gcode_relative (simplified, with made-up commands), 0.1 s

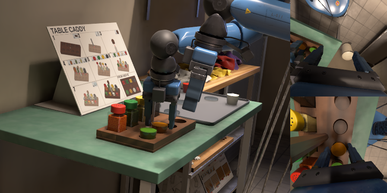R 393 42 53, 2 -17 -98, -100 -9 0, 56. L 267 238 174, 17 2 -98, -12 99 0, 94. Base. Camera 46 1284 422, 30 -93 -23, -94 -32 8

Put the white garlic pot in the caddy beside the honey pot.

T1 G91 G1 X-6.8 Y-1.1 Z16.6 A0.0 B0.0 C0.0 S61.7
